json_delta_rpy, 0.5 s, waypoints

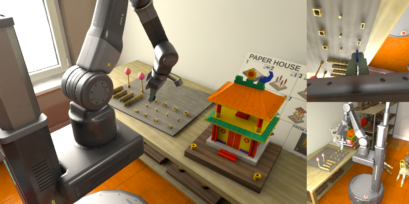R 378 45 129, -2 36 -93, -95 -30 -9, 3. Base. Camera -261 -605 651, 61 61 -52, 70 -72 -2

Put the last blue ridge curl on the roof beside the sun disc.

{"arm": {"position": {"x": 16.5, "y": -64.6, "z": 81.0}, "rotation": {"roll": -10.1, "pitch": -7.6, "yaw": 32.2}, "grip": 0.00}}
